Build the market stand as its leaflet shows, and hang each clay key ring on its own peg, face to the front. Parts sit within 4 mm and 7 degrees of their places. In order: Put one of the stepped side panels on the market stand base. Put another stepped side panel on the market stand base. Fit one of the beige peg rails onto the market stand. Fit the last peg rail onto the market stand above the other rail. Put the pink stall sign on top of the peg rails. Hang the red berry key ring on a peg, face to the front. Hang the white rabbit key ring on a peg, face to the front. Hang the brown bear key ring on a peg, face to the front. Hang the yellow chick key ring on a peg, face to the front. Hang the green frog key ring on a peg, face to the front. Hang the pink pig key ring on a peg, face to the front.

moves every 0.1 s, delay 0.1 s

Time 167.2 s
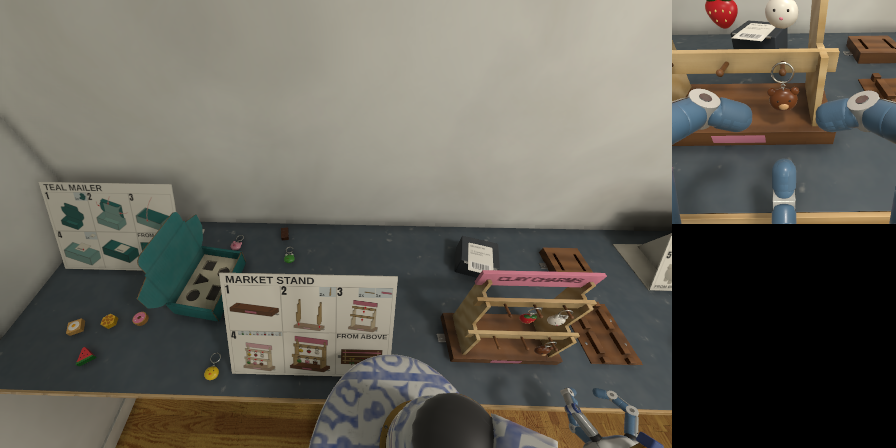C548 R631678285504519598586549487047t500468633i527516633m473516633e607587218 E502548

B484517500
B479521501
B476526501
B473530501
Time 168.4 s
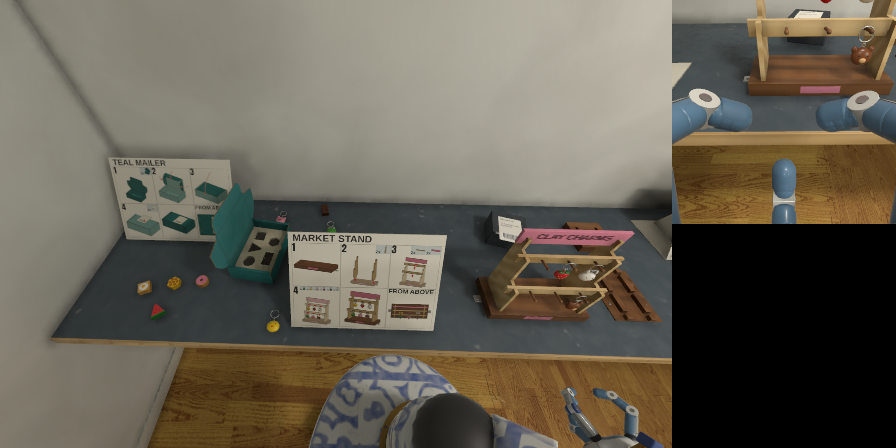C548 R631678285504518598586549488047t500468633i527516633m473516633e605587217 E502548

B478523500
B482519500
B487514500
B492509500
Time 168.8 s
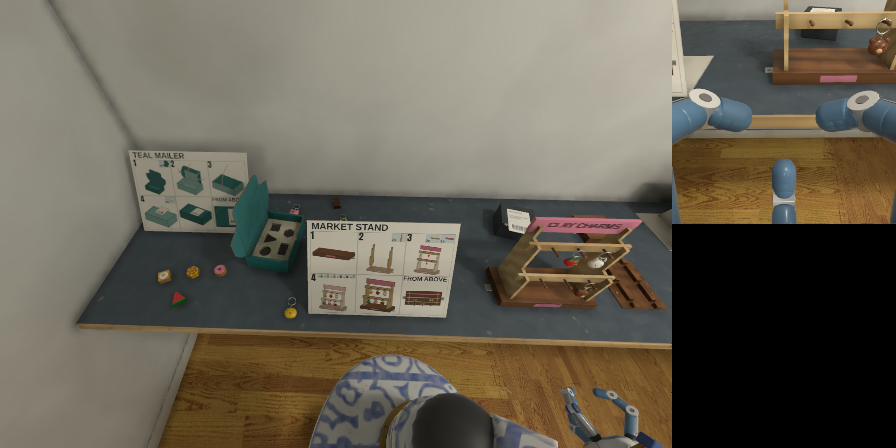C548 R631678285504518598586549488047t500468633i527516633m473516633e607587219 E502548

hold
hold
hold
hold
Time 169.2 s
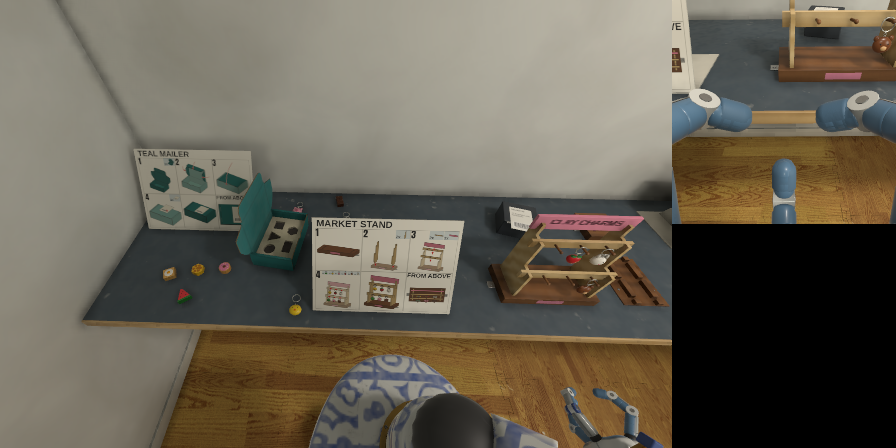C548 R631678285504518598586549487047t500468633i527516633m473516633e607587219 E502548

R499483500
R500465500
R499456500
R499453500
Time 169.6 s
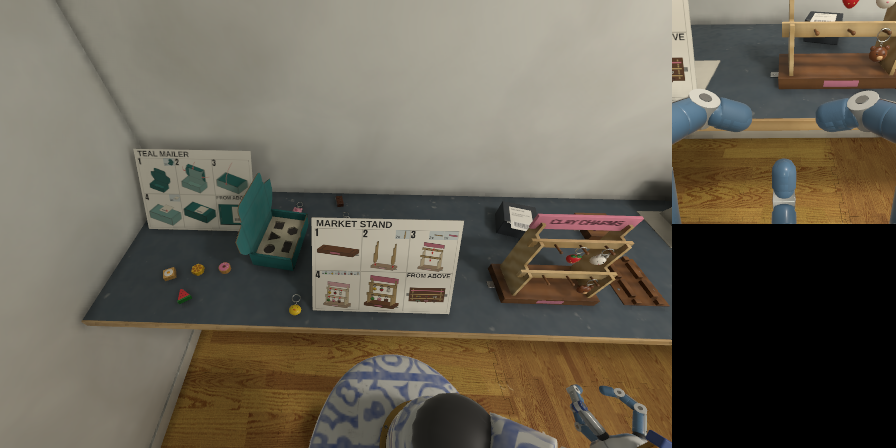C548 R631670285504519598586549487047t500468633i527516633m473516633e604580220 E502548

R500452500
R500454500
R500460500
R499467500
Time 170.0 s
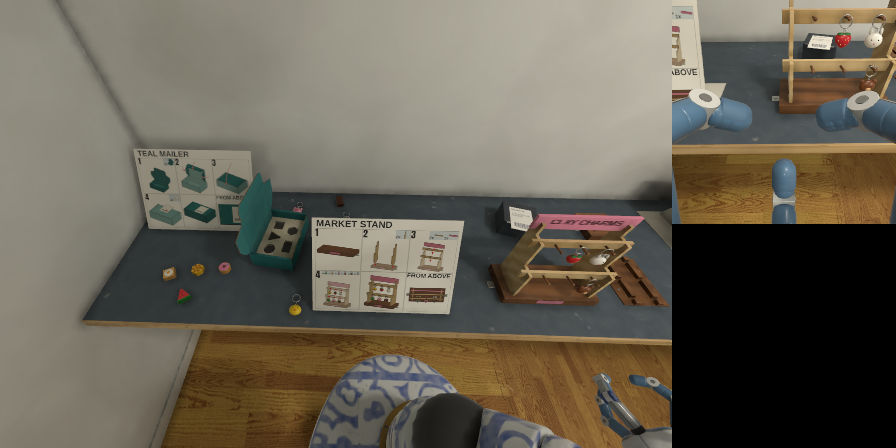C548 R631649285504519598586549487047t500468633i527516633m473516633e595563225 E502548

R500481500
hold
hold
hold
